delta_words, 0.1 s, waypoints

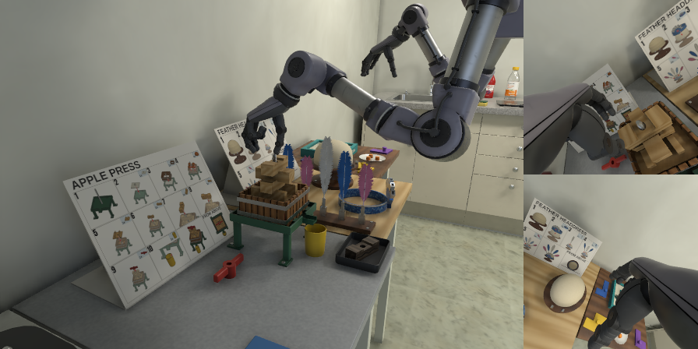R 431 104 1473, 0 100 0, -79 0 62, 96, tips 15 -12 123, 26 105 124, 5 106 125, -16 106 122, -40 102 103. L 8 248 952, 0 100 0, 90 0 -44, 43, tips 15 -17 124, 23 -76 125, 5 -76 125, -11 -40 66, -27 -38 59. Base. Camera 1314, 0 32 95, 100 1 0

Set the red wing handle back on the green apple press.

R right 0 tipaway 0 L left 24 down 26 near 35 tipnear 1 open 1t500501500i500500500m500499500r500500499l500500500 B500500501
